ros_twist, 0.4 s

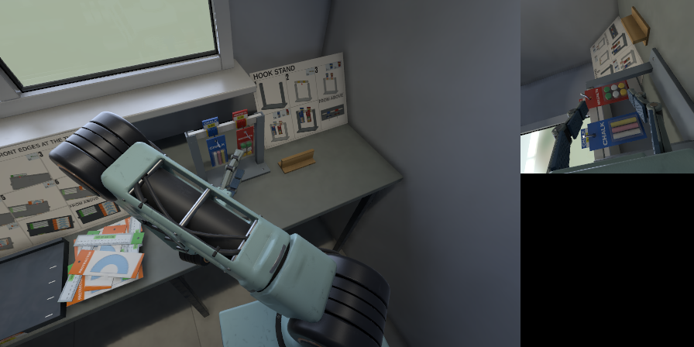R 497 46 161, 83 -55 5, 7 2 -100, 86. Base. Camera -6 115 733, 61 -17 -77, -26 -96 0

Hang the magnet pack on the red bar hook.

twist: {linear: {x: -0.032, y: -0.006, z: 0.056}, angular: {x: 0.00, y: 0.00, z: 0.00}}
gripper: {position: 0.086}
cmd_vel: {linear: {x: 0.000, y: 0.000}, angular: {z: 0.000}}
